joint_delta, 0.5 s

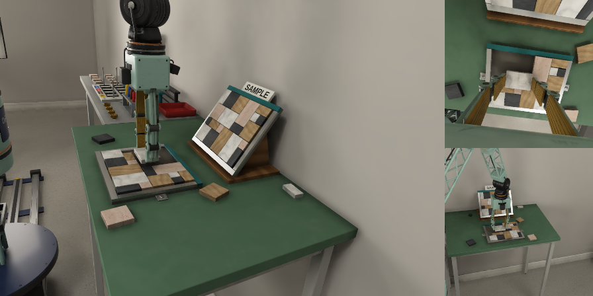R joints 48 41 111 0 28 -48, 510 -539 59, 0 0 -100, 0 -100 0, 76. Torso joints 164. Base. Camera 309 -1283 384, 46 80 -38, 88 -47 8

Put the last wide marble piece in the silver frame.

R500508501499491501496 B500500500
